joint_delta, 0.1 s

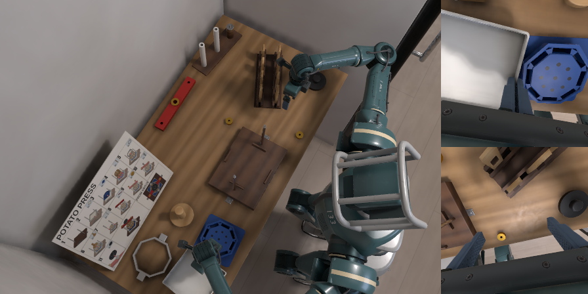R joints 105 93 -89 125 -81 103 -130, 309 -398 158, 1 0 -100, -30 -95 0, 110. L joints 110 49 -120 103 -80 73 27, 460 250 63, 0 0 -100, -37 -93 0, 2. Torso joints 338. Base. Camera 340 364 1607, 11 -32 -94, -96 -26 -3

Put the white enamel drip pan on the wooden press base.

L533470538542531539476498 B500500500
